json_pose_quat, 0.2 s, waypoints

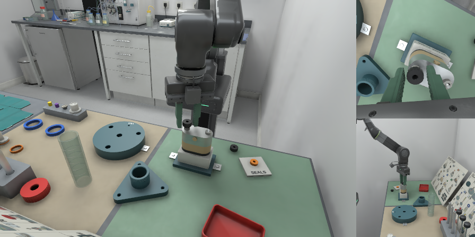R 512 79 985, -1 -1 -100, -50 86 0, 32. Base. Camera 940 200 1279, -80 -27 -54, -34 94 2
{"arm": {"position": [0.512, 0.079, 0.985], "rotation": [0.005, 0.261, -0.965, 0.002], "gripper": 0.032}, "base": [0.000, 0.000, 0.000]}

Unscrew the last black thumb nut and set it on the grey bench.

{"arm": {"position": [0.513, 0.078, 0.985], "rotation": [0.004, 0.265, -0.964, 0.002], "gripper": 0.000}}
